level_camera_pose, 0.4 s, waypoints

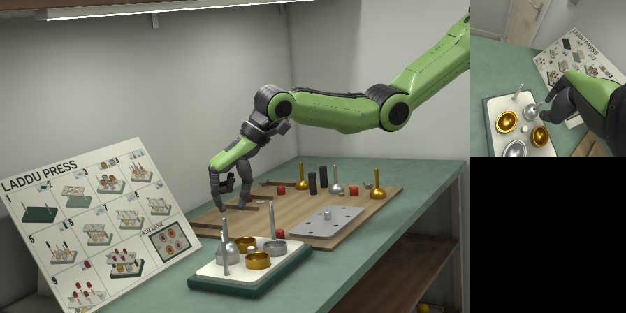R -43 371 1288, -3 100 -1, -99 -3 -17, 11, tips 16 29 124, 16 66 126, 6 43 71, -10 41 64. Base. Camera 521, -2 21 98, 100 10 0
R489593572497600499401497483011t500500500i500500500m500500500r500500500 B500500500

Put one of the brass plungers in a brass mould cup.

R524591584499600500400499493011t499500500m500500503r500499502
